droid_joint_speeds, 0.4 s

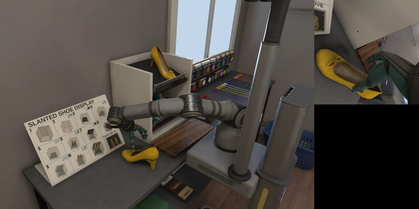R joints -74 65 -52 65 18 96 106, 392 270 124, -26 -4 -97, 13 -99 0, 76, tips 13 -5 104, 20 84 105, 5 84 105. Torso joints 573. Base. Camera -243 882 773, 58 -68 -45, -75 -66 2

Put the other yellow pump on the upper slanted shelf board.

[-0.07, 0.15, 0.04, 0.13, 0.12, -0.20, 0.06, 0.14, 0.000, 0.010, 0.000, 0.000, -0.010, 0.000, 0.000, -0.010, 0.000, 0.002, 0.000, 0.000, 0.000]
